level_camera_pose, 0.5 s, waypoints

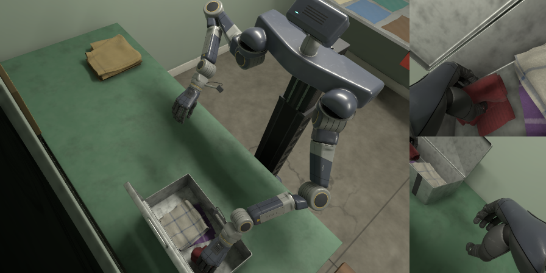R 12 1028 847, -13 97 -22, -56 -26 -79, 39, tips 15 20 124, 21 74 125, 4 74 126, -13 74 122, -27 77 109. L 117 1205 285, -14 98 -14, 69 19 70, 23, tips 15 -29 124, 21 -67 126, 4 -66 125, -13 -62 122, -28 -63 109. Base. Camera 2041, 8 80 59, 100 -10 0
R503757462487597478444474421039t500500500i500500500m500500500r500500500l500500500 L529801321486598486569519570023t500500500i500500500m500500500r500500500l500500500 B500500500

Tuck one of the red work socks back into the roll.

Rm500499500r500499500 L529802321487598486569519570027t500504500i500498500m500497501r500494500l500493500
